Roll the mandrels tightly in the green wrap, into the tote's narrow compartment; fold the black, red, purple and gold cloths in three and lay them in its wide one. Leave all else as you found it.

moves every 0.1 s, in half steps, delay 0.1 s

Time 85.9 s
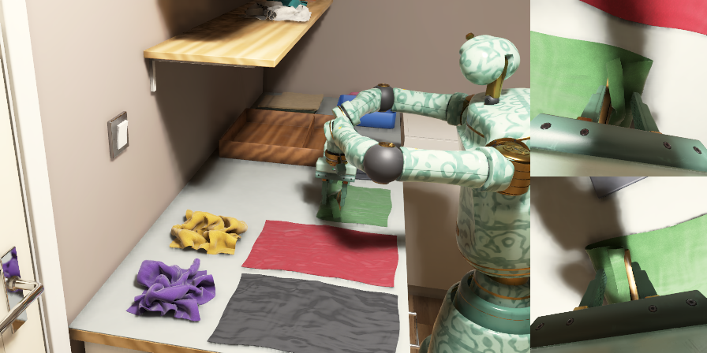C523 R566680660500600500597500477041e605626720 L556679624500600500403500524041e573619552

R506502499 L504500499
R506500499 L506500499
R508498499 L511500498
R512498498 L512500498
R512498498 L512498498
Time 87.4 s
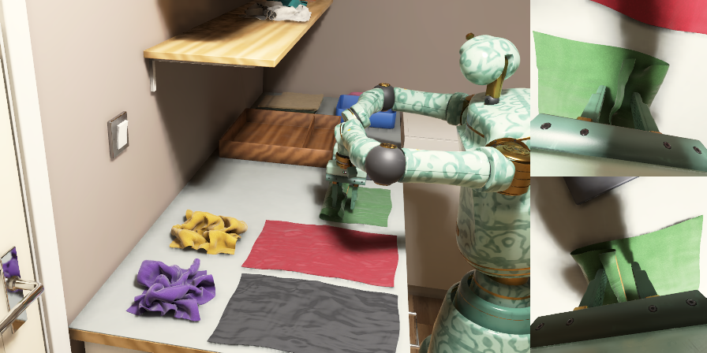C523 R573681658500600500597500477041e606626722 L564680622500600500403500524041e573619550

R512502498 L512502498
R514502498 L514502498
R516502499 L516502499
R516502499 L517504497
R515502496 L517504497
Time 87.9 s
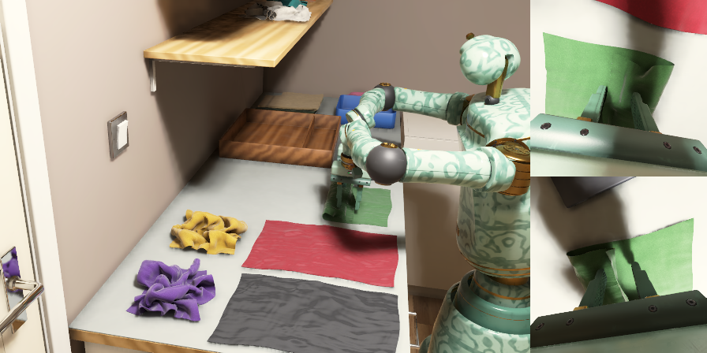C523 R577682658499600500597500477041e606626723 L567680622499600500403499524041e573618549

R513504496 L514504498
R512504498 L512506498
R512504498 L512504498
R511502498 L512504498
R509502497 L511502498
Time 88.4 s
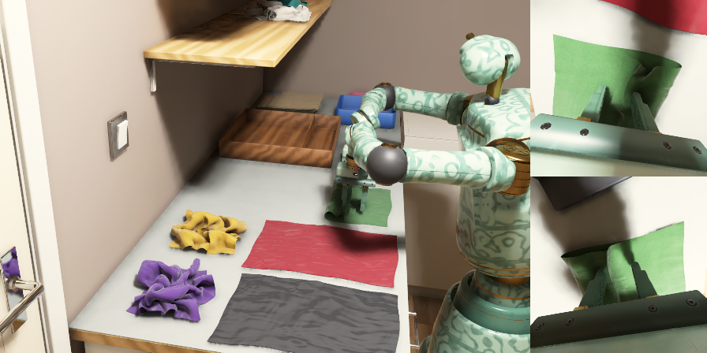C523 R580682657500600500597500477041e607626724 L571681621499600500403499524041e573618548

R506502499 L506502499
hold
L502502500
hold
hold
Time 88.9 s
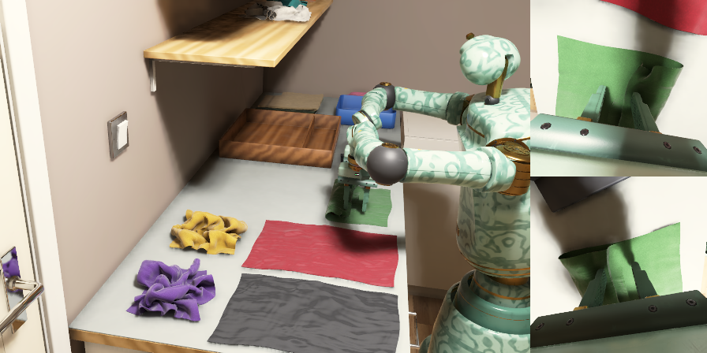C523 R581683657500600500597500477041e607625724 L572681621499600500403499524041e574618548

R500502500
R500500500
R500496500 L502496500
R500490500 L502492500500500498500
R500484498500502500500 L500488500
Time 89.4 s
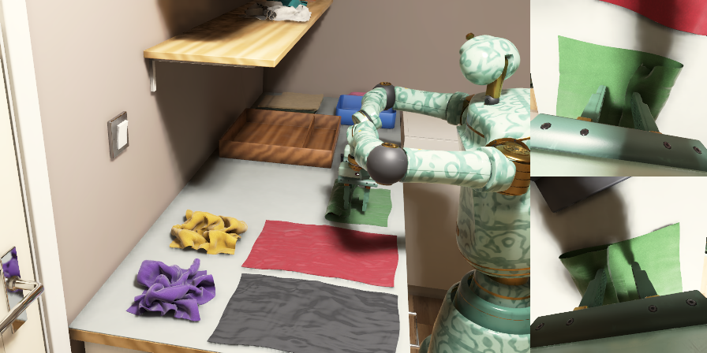C523 R581682657500600500597500477041e607625724 L572681621499600500403499524041e574618548

R496482499500502500512 L498486502500500498512
R488484502 L489484502
R479488503500500500511 L479486505498500500511
R475490504 L473490506
R471494505500500500506 L471494505500500500506
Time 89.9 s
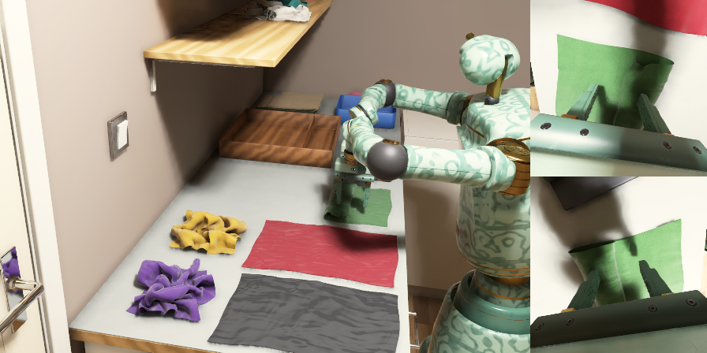C523 R578678657500600500597500476064e606623723 L569677622501600500403501524064e574616549

R473498506 L473498504
R475502506500500500506 L475502504500498500506
R477504504 L477506504
R481506505500500500506 L479506503500500502506
R488508502 L486506502
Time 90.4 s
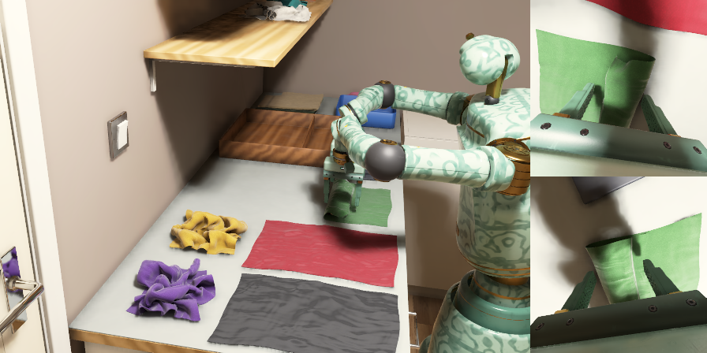C523 R571679659500600500597500476082e605623722 L562678623501600500403501523082e573617551

R492508501e498516498 L492508501
R496508499 L496510501
R500510500 L498512500
R500514500 L500512500
R500516500 L502514500
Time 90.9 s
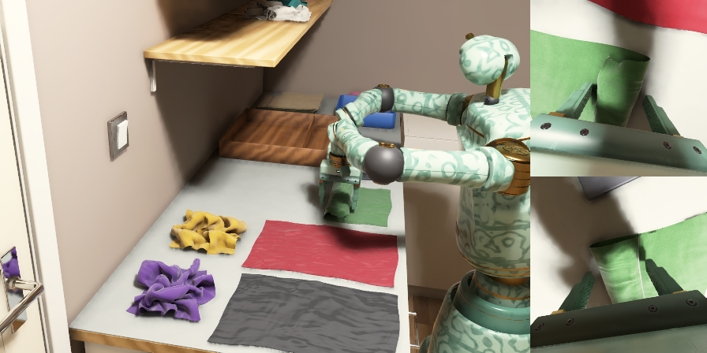C523 R569681659500600500597499476082e605626721 L560681623501600500403501523082e573619552

R502514500 L502514500
R502512500 L502514500
R502510500 L502510500
R500508500 L500506500
L500502500
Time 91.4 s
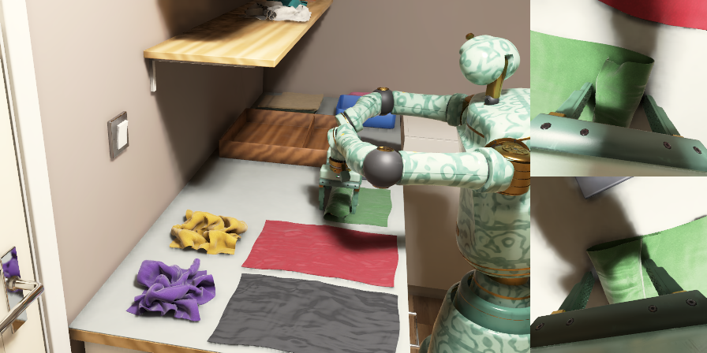C523 R569685659500600500597500476082e605629721 L560684623501600500403501523082e573622552

hold
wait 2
R502498500500500500497 L500500498500500500497
hold
R502498500500500500497 L502498500500500500497
R500498498500500500497 L502498500
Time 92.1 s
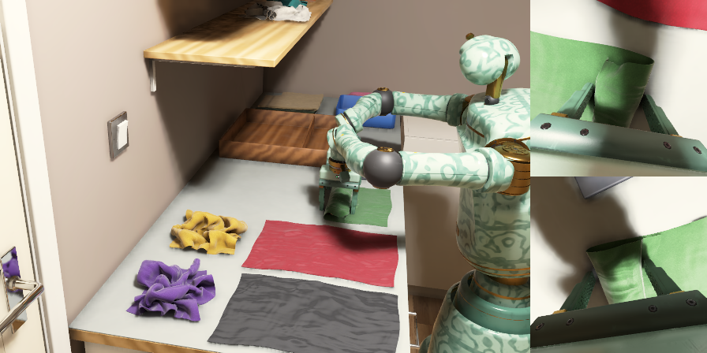C523 R569685659500600500597500476078e605629721 L560684623501600500403501523076e573622552

hold
hold
R502498500500500500497 L500498500502500500497
hold
R502498500500500500497 L502498500500500502496
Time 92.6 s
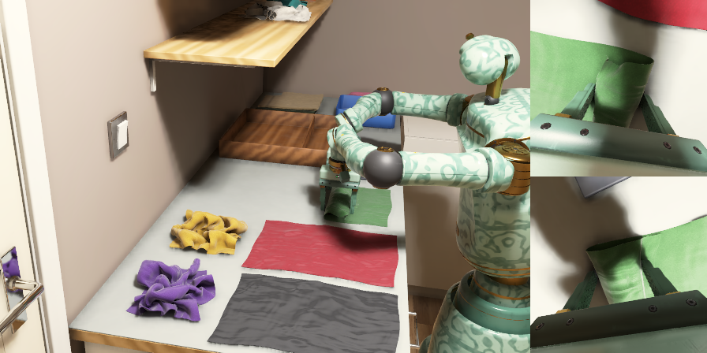C523 R569685659501600500597499476073e605629721 L560684623501600500403501523073e573622552

hold
R502498500500500500497 L502498500500500500497
hold
R500498500500500500497 L500498498500500500497
hold
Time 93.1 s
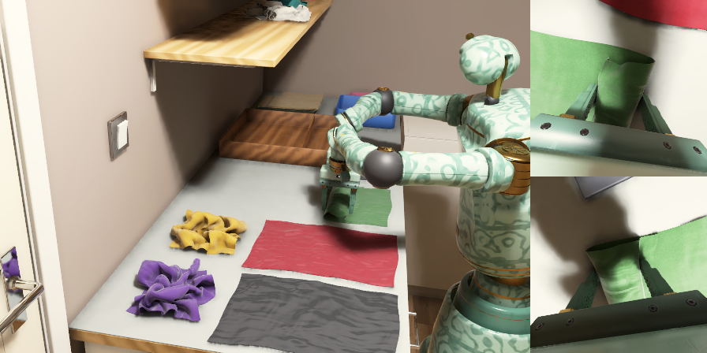C523 R569685659501600500597499476064e605629721 L560684623501600500403501523063e573622552

hold
R502500498500500502497 L502500500500500500497
hold
R502498500500500500497 L502500500500500500497
hold
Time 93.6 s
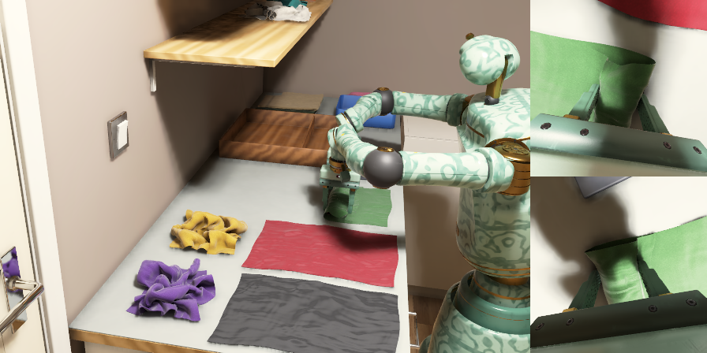C523 R569685659500600500597500476058e605629721 L560684623501600500403500523058e573622552

hold
R500500500500500500497 L500498500500500500497
hold
hold
R502498498502500500497 L502498500500500500497
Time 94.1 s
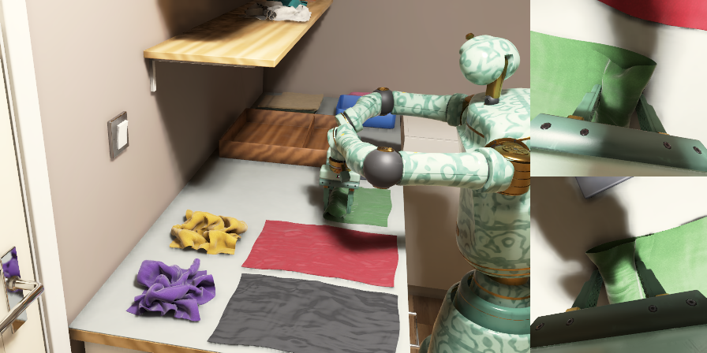C523 R569685659500600500597500476055e605629721 L560684623501600500403501523055e573622552

hold
R502498500500500500497 L502500498500500500497
R502500500
hold
hold
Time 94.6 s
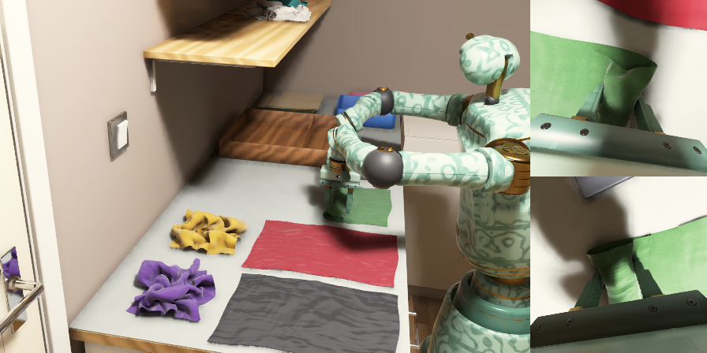C523 R569685659500600500597500476049e605629721 L560684623501600500403501523049e573622552

R502498500500500500497 L500498500500500500497
hold
R500500500500500500497
hold
R502500500500500500497 L502500500500500500497
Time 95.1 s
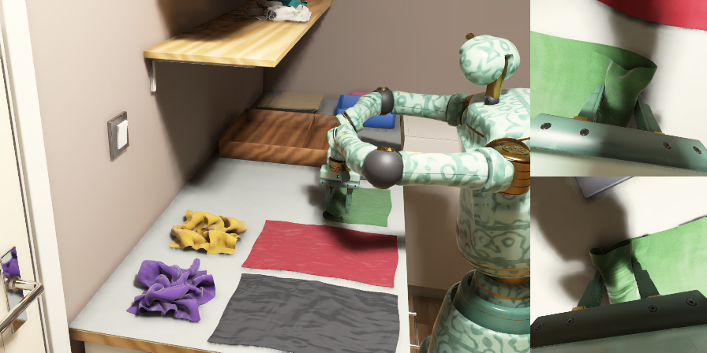C523 R569685659500600500597500476044e605629721 L560684623501600500403501523046e573622552

hold
L502500500500500500497
hold
R500500500500500500497 L502498498500500500497
hold
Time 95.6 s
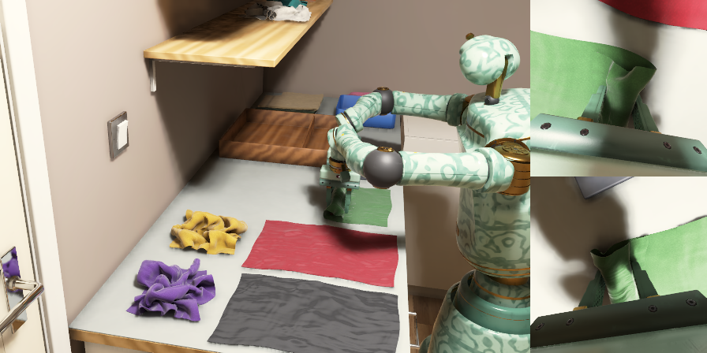C523 R569685659500600500597500476040e605629721 L560684623501600500403501523039e573622552

R502500498500500500497
hold
hold
hold
R502498500500500500497 L500498500500500500497
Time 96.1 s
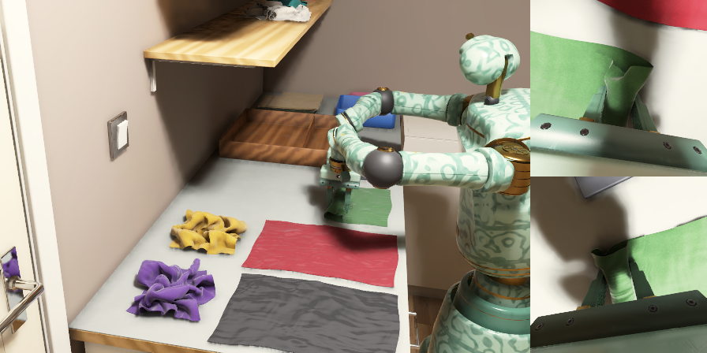C523 R569685659501600500597499476036e605629721 L560684623501600500403501523037e573622552

hold
L502500500
hold
hold
hold
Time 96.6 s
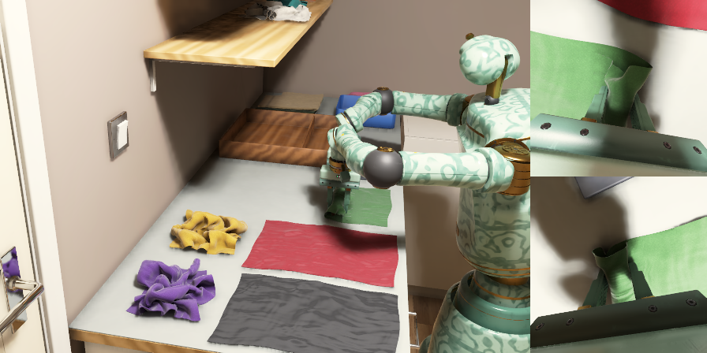C523 R569685659501600500597499477034e605629721 L560684623501600500403501523034e573622552

hold
hold
hold
hold
hold
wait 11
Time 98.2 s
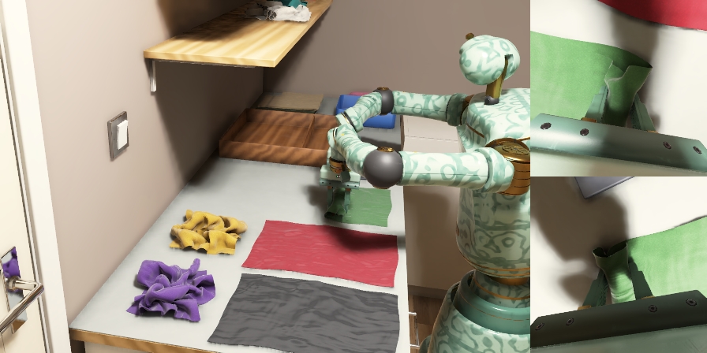C523 R569685659501600500597499477034e605629721 L560684623501600500403501523034e573622552

hold
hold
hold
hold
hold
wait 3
